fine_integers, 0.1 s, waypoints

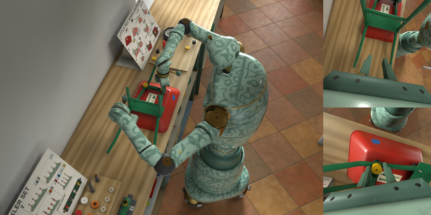R 414 -57 956, 0 0 -100, -49 87 0, 33. L 474 297 1085, 0 -42 -91, -100 0 0, 30. Base. Camera 63 1087 2391, 18 -57 -80, -95 -30 0
41447,-5669,95582,7963,-30372,-56,3322,47368,29662,108533,19762,-19836,4332,3046,0,0,0

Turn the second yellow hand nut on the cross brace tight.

41479,-5742,95662,3705,-31177,-58,273,47316,29587,108627,19673,-19896,4350,3046,-6,6,1
